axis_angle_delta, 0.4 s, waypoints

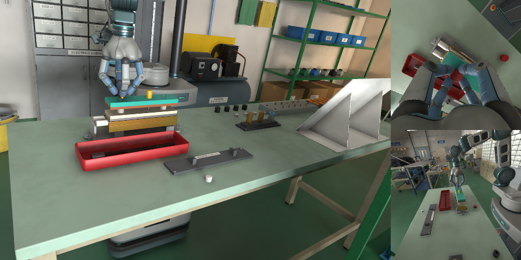R 404 -247 151, 0 0 -100, 11 99 0, 23, tips 0 -19 156, 21 0 155, 0 23 156, -21 0 155. Base. Camera 1212 -486 404, -77 50 -40, 49 86 14

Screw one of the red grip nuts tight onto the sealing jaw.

position: 0.0 0.0 -0.2; rotation: 0.00 0.01 -1.00 50.4; gripper: 0.8; thumb: 0.0 1.5 -0.8; index: -1.5 -0.1 -0.8; middle: 0.0 -1.9 -1.0; ring: 1.4 0.0 -0.7
base: 0.0 0.0 0.0
